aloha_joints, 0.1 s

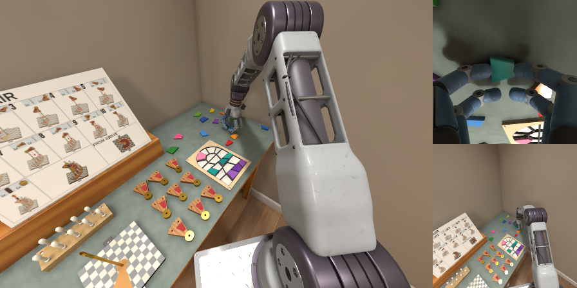R joints 6 49 82 10 55 137, 933 -36 808, -9 15 -98, -86 -51 0, 25, tips 19 -23 131, 18 19 131, -18 13 131, -18 -13 131. Torso joints 346. Base. Head -12 44. Camera 313 173 1322, 70 -15 -70, -21 -98 0
[0.112, 0.858, 1.434, 0.169, 0.963, 2.385, 0.20, 0.019, -0.023, 0.131, 0.018, 0.019, 0.131, -0.018, 0.013, 0.131, -0.018, -0.013, 0.131, 0.346, 0.000, 0.000, 0.000, -0.209, 0.769]

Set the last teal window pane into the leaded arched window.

[0.113, 0.859, 1.433, 0.170, 0.963, 2.384, 0.08, 0.019, -0.017, 0.129, 0.018, 0.010, 0.128, -0.018, 0.007, 0.128, -0.018, -0.007, 0.128, 0.346, 0.000, 0.000, 0.000, -0.207, 0.769]
